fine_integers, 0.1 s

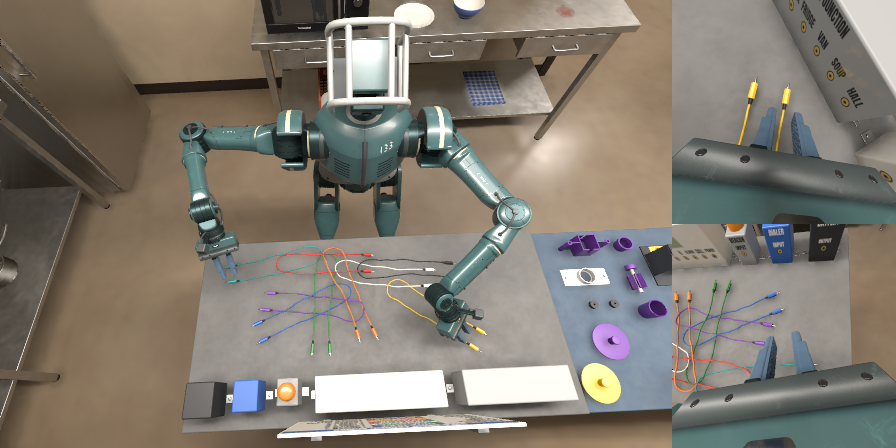R 412 -412 176, 61 19 -77, 29 -96 0, 23. L 583 303 54, 37 51 -77, 82 -57 2, 23. Base. Camera 748 -69 1159, -45 -2 -89, 1 100 -2
41232,-41224,17575,-28285,-4209,-10230,2251,58299,30267,5374,-23935,-12737,-8683,2251,0,0,0

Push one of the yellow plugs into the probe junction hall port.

41227,-41230,17576,-28285,-4206,-10231,2251,58900,30966,5174,-23942,-12730,-8684,2251,-10,-12,0
